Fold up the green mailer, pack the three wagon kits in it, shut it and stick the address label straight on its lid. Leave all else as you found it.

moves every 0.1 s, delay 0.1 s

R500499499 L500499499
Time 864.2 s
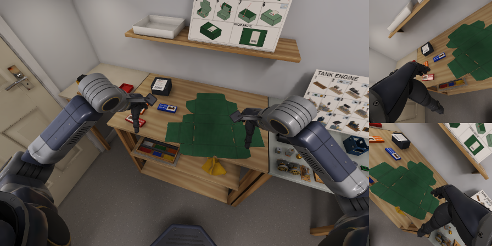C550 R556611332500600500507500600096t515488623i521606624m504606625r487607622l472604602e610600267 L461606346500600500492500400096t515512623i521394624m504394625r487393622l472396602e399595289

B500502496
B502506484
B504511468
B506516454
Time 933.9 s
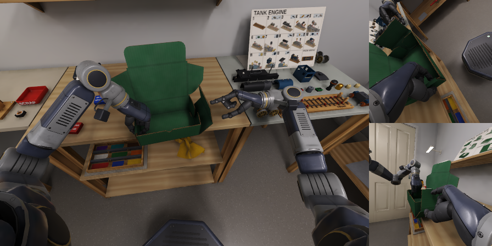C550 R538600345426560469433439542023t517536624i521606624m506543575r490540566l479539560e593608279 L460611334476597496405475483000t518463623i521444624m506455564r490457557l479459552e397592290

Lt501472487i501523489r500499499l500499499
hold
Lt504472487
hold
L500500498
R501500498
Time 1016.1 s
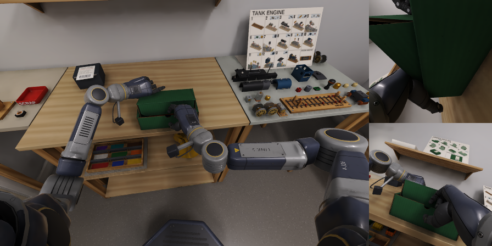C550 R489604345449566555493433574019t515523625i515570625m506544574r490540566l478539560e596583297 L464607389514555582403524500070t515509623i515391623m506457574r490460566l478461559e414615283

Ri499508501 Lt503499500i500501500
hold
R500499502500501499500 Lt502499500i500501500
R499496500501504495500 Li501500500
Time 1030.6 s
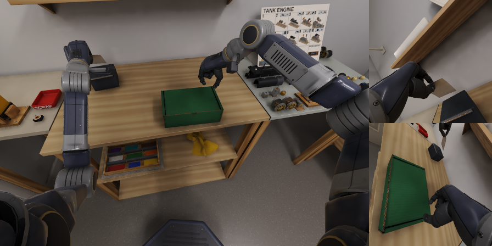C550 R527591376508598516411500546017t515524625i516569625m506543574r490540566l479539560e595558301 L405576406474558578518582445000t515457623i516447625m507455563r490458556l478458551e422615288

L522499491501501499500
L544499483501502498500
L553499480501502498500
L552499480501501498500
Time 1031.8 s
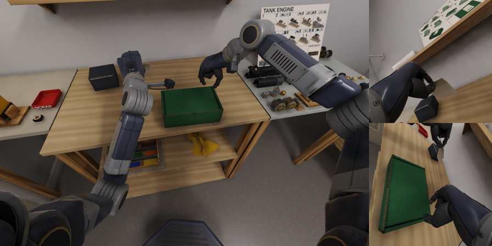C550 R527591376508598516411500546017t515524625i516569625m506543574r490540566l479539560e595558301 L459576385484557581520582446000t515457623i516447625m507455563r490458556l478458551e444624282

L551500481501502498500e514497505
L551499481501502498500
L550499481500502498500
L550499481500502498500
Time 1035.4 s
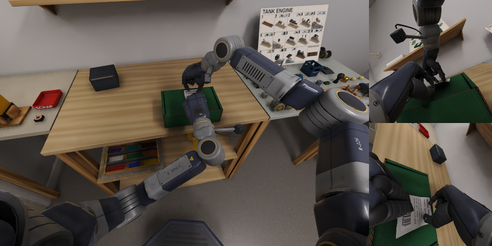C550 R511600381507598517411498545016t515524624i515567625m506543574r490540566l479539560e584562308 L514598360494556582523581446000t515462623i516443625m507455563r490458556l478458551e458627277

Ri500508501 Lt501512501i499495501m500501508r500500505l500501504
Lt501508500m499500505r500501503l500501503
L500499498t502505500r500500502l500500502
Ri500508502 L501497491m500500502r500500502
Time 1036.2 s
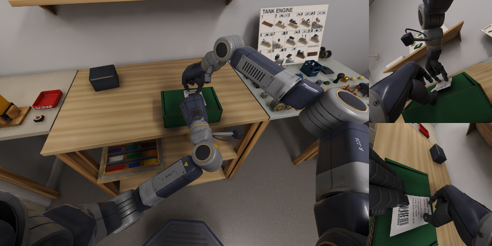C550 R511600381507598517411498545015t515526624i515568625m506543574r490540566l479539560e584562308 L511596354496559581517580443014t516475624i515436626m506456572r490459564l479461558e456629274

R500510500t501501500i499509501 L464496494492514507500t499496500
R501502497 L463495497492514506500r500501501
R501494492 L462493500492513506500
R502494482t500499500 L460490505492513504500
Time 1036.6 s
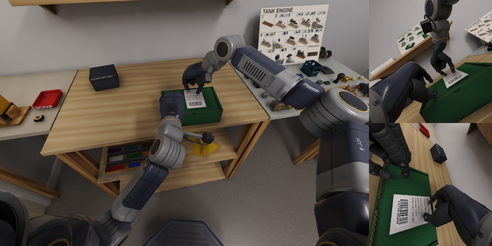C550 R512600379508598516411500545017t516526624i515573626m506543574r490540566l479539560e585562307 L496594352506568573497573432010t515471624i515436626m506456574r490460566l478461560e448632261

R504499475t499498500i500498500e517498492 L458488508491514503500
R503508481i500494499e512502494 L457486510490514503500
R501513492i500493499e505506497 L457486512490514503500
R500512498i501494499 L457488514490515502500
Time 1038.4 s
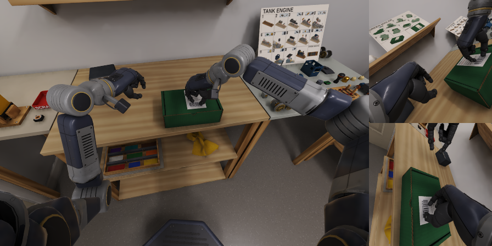C550 R514601363507598517411499545011t515528623i516563624m506544574r490540566l479539559e597562301 L464585360522585548464553423010t515471624i515436626m506456574r490460566l478461560e432623281

Rt500491501i499513502
R501509499t500491501i498513502
Ri498514502 L500501501
Rt501494501
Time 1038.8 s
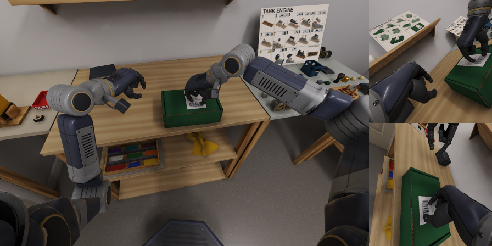C550 R514601363507598517411499545016t514524624i516566625m506544574r490540566l479539559e597562301 L464585360522585548464553423010t515471624i515436626m506456574r490460566l478461560e432623282

Rt501495501i499515502
hold
Rt502497501i499516502
R504504501t502489500i499524500 Lt500507500i500492499
R511492502t502482500i500531499 Lt500515500i500484499
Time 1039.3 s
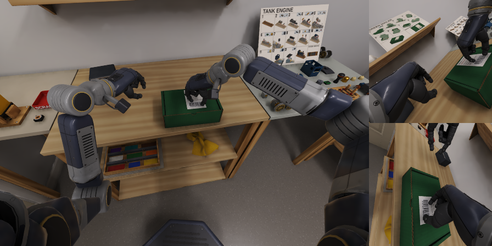C550 R514601363507598516411499545020t515521625i515568625m506544575r490540566l479539559e597562301 L464586361522585548464553423010t515471624i515436626m506456574r490460566l478461560e432623281

R523482504t500487499i500529497 Lt500516500i500483500
R537477505t499497499i500504499e518492487
R547479506t499504500i500489501e520495484
R551482507i500485502e519497484
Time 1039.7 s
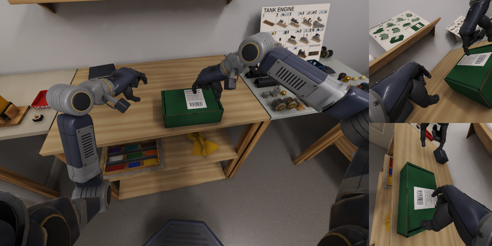C550 R527593364508598516411500545046t515508624i515595624m506544575r490540566l479539559e602559296 L464585360523585548464553423034t515487624i515419626m506456574r490460566l478461560e432623281

R551483507i500490501e517497485
R550483507t500501500i500495500e515499486
R540487505e509499491
R520493502
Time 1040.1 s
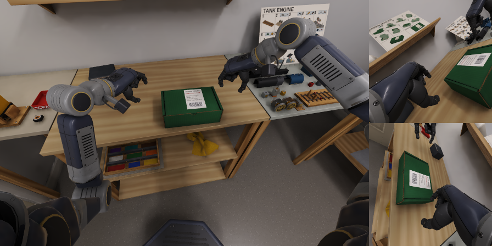C550 R548586367508598516411500545036t515512625i515582625m506544575r490540566l479539559e609559289 L464585360522585548464553423036t515488624i515418626m506456574r490460566l478461560e432623281

R504498500500500500500
hold
hold
hold
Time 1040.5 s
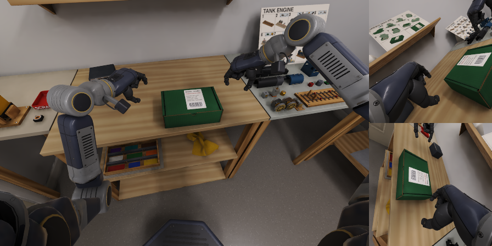C550 R551586367507598516411500545036t515512625i515582625m506544575r490540566l479539559e610559288 L464586360522585548464553423036t515488624i515418626m506456574r490460566l478461560e432623280

hold
R499500499 L500499498
hold
hold
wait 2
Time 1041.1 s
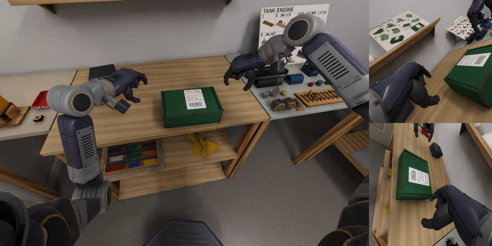C550 R551586367508598516411500545036t515512625i515582625m506544575r490540566l479539559e610559288 L464586360522585548464553423036t515488624i515418626m506456574r490460566l478461560e432623281

hold
hold
hold
hold
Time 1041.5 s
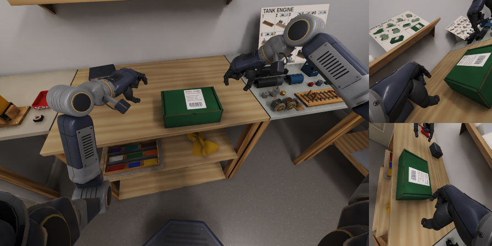C550 R551586367508598516411500545036t515512625i515582625m506544575r490540566l479539559e610559288 L464586360522585548464553423036t515488624i515418626m506456574r490460566l478461560e432623280

hold
hold
hold
hold
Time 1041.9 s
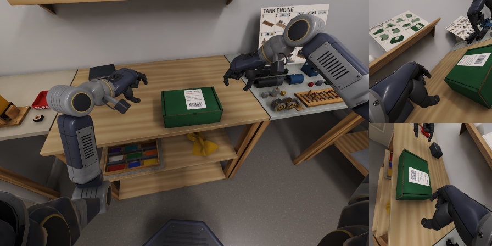C550 R551586367508598516411500545036t515512625i515582625m506544575r490540566l479539559e610559288 L464586360522585548464553423036t515488624i515418626m506456574r490460566l478461560e432623280

done
